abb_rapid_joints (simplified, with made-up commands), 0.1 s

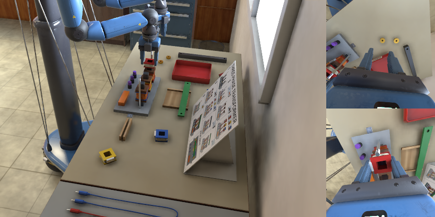R joints -31 -2 102 0 -100 121, 375 -34 924, 0 1 -100, 100 1 0, 55. L joints -1 -8 115 0 -106 -37, 379 211 957, 0 0 -100, 61 79 0, 42. Torso joints 827. Base. Camera 651 -1355 1672, -12 79 -61, 98 18 4
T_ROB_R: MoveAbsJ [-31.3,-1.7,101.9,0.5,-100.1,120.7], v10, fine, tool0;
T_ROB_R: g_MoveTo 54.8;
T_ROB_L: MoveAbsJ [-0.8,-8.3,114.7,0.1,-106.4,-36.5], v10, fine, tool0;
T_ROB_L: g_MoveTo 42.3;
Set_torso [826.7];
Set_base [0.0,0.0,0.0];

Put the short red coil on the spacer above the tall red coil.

T_ROB_R: MoveAbsJ [-31.3,-1.7,100.9,0.4,-99.2,120.7], v40, fine, tool0;
T_ROB_R: g_MoveTo 45.2;
Set_base [0.0,0.1,0.0];
